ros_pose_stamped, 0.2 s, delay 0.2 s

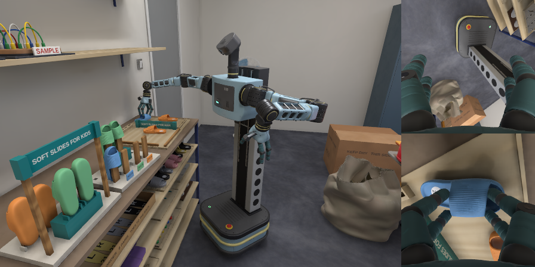R 396 -653 61, 23 11 -97, -87 -42 -26, 51, tips 18 -33 131, 19 34 131, -19 34 131, -19 -34 131. L 243 412 138, -14 -37 -92, 6 -93 36, 112, tips 19 66 131, 19 -66 131, -19 -66 131, -19 66 131. Base. Camera 932 1110 594, -47 -80 -37, -86 51 -2
right_pose: {position: {x: 0.3965, y: -0.6531, z: 0.0611}, orientation: {x: -0.838, y: 0.529, z: -0.069, w: 0.110}}
right_gripper: {position: 0.0510}
right_thumb: {thumb_x: 0.0185, thumb_y: -0.0332, thumb_z: 0.1311}
right_index: {index_x: 0.0186, index_y: 0.0340, index_z: 0.1310}
right_middle: {middle_x: -0.0186, middle_y: 0.0337, middle_z: 0.1310}
right_ring: {ring_x: -0.0186, ring_y: -0.0338, ring_z: 0.1315}
left_pose: {position: {x: 0.2426, y: 0.4122, z: 0.1380}, orientation: {x: 0.980, y: 0.019, z: -0.073, w: 0.185}}
left_gripper: {position: 0.1117}
left_thumb: {thumb_x: 0.0186, thumb_y: 0.0661, thumb_z: 0.1310}
left_index: {index_x: 0.0186, index_y: -0.0661, index_z: 0.1310}
left_middle: {middle_x: -0.0186, middle_y: -0.0661, middle_z: 0.1310}
left_ring: {ring_x: -0.0186, ring_y: 0.0661, ring_z: 0.1310}
base: {forward: 0.0000, left: 0.0000, turn_left: 0.000}

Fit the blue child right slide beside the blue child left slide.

right_pose: {position: {x: 0.3750, y: -0.6313, z: 0.1194}, orientation: {x: -0.839, y: 0.529, z: -0.069, w: 0.110}}
right_gripper: {position: 0.0356}
right_thumb: {thumb_x: 0.0185, thumb_y: -0.0309, thumb_z: 0.1310}
right_index: {index_x: 0.0186, index_y: 0.0306, index_z: 0.1312}
right_middle: {middle_x: -0.0186, middle_y: 0.0303, middle_z: 0.1312}
right_ring: {ring_x: -0.0186, ring_y: -0.0309, ring_z: 0.1312}
left_pose: {position: {x: 0.2427, y: 0.4124, z: 0.1379}, orientation: {x: 0.980, y: 0.019, z: -0.073, w: 0.186}}
base: {forward: 0.0000, left: 0.0003, turn_left: 0.000}
